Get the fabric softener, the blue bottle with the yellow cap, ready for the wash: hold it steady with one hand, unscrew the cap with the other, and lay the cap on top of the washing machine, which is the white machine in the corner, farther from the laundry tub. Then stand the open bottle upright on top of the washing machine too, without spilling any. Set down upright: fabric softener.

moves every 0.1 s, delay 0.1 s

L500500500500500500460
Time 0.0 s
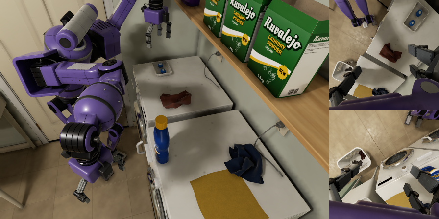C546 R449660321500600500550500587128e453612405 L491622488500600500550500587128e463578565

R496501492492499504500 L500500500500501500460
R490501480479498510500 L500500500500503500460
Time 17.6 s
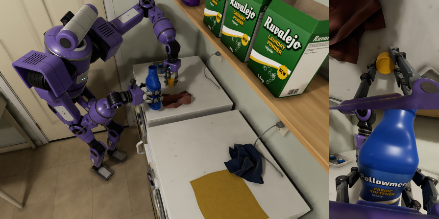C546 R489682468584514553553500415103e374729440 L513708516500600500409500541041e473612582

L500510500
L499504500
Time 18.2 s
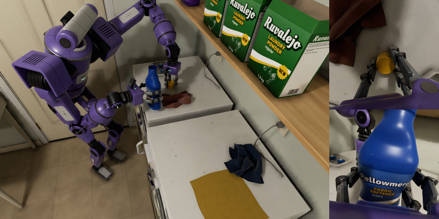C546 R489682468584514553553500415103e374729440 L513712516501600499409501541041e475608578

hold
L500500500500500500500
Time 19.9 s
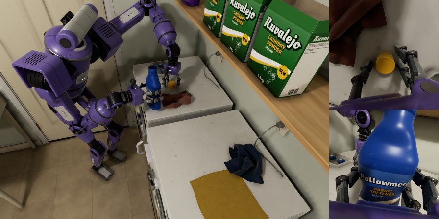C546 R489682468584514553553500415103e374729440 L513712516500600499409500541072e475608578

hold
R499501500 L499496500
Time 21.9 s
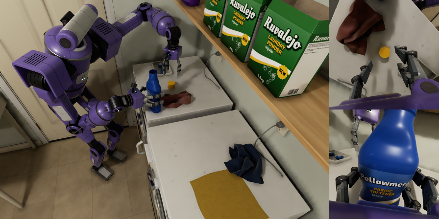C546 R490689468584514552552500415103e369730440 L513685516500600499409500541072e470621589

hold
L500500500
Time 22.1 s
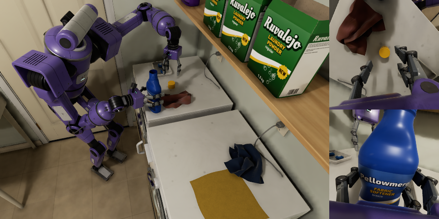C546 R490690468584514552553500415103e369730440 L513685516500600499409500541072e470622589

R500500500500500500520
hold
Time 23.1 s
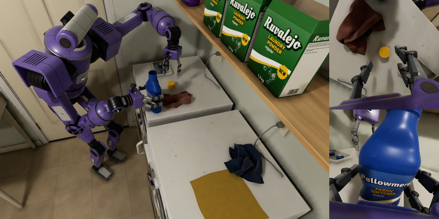C546 R487690467584514552553500415128e366730439 L513685516500600499409500541072e470621589

R472497478
R476494473
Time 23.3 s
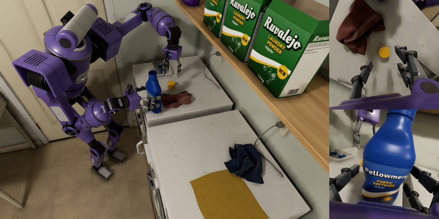C546 R483690464584514552552500415128e363730438 L513685516500600499409500541072e470621589

R483491468
R490489463
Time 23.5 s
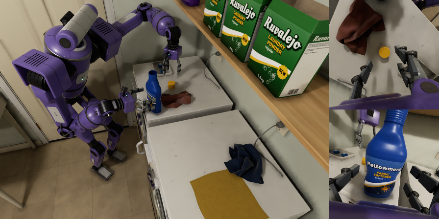C546 R477688456584514552552500415128e357730431 L513685516500600499409501541072e470621589

R495487462e503497465
R498489470
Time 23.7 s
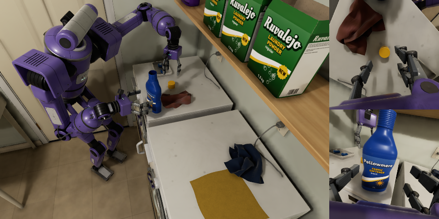C546 R475686450584514552552500415128e357730427 L513685516500600499409501541072e470622589

R499493481
R500497492
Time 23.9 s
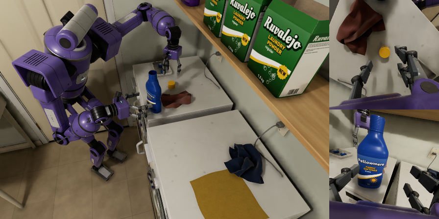C546 R474684443584514552553500415128e358729420 L513685516500600499409501541072e470621589

hold
hold
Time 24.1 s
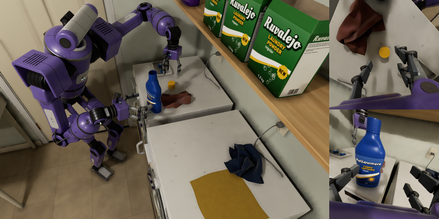C546 R474683441584514552553500415128e359729418 L513685516500600499409500541072e470621589

hold
hold
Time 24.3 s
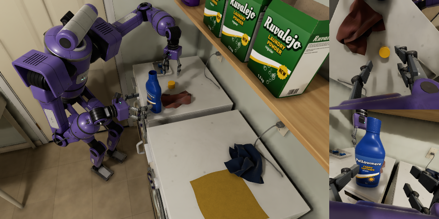C546 R474683441584514552553500415128e359729419 L513685516500600499409500541072e470621589

hold
hold
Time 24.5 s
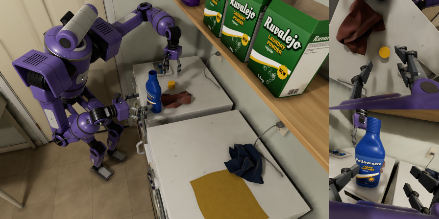C546 R474683441584514552553500415128e359729419 L513685516500600499409500541072e470621589

hold
hold
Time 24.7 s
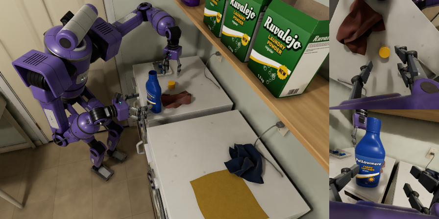C546 R474683441584514552553500415128e359729419 L513685516500600499409500541072e470621589

hold
hold
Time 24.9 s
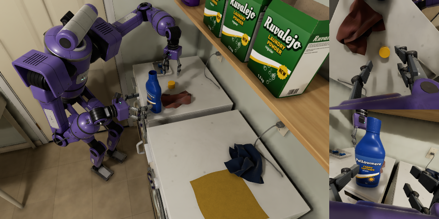C546 R474683441584514552553500415128e359729419 L513685516500600499409500541072e470621589

done
